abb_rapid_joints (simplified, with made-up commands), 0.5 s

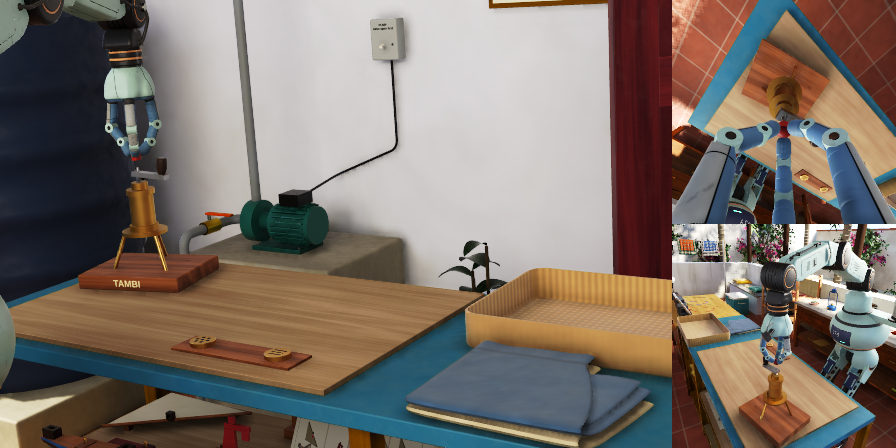R joints -21 58 38 -3 78 100, 623 245 942, -3 -1 -100, 21 -98 1, 12, tips 0 -14 146, 12 6 146, -12 7 146. Torso joints 274. Base. Camera -817 -1232 1244, 79 57 -23, 57 -82 -8
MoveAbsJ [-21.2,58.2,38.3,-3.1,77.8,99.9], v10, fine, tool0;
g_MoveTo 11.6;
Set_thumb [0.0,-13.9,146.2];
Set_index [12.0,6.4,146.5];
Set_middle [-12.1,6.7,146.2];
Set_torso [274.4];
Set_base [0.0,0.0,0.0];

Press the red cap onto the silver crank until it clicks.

MoveAbsJ [-21.2,59.6,38.3,-3.1,76.4,100.0], v40, fine, tool0;
g_MoveTo 0.0;
Set_thumb [0.0,-8.9,143.6];
Set_index [5.4,2.7,142.8];
Set_middle [-5.5,3.1,142.6];
Set_base [0.1,0.0,0.0];
